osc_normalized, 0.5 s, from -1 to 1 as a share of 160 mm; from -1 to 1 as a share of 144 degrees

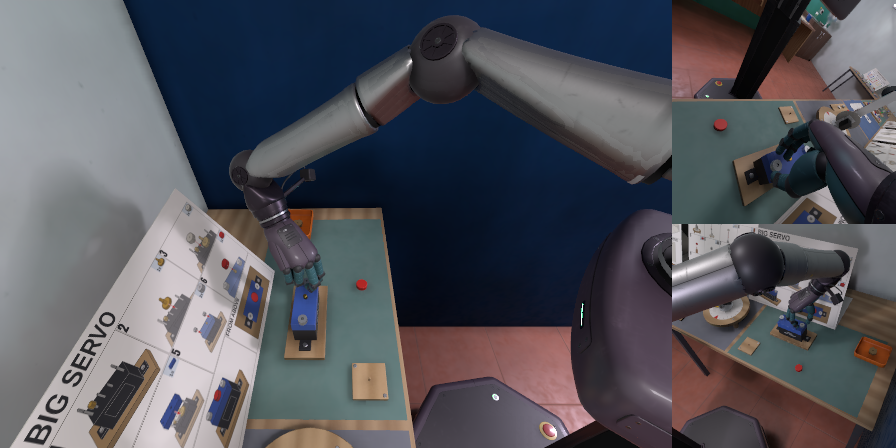R 553 122 102, 0 1 -100, -98 22 0, 24, tips 15 27 125, 24 66 125, 6 66 126, -10 40 66, -21 39 59. Base. Camera 257 384 616, 46 -57 -69, -79 -61 -3

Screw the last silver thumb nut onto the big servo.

[0.000, -0.003, -0.043, 0.001, 0.003, 0.021, 0.50, 0.000, 0.000, 0.000, 0.000, 0.000, 0.000, 0.000, 0.000, 0.000, 0.000, 0.000, 0.000, 0.000, 0.000, 0.000, 0.000, 0.000, 0.000]
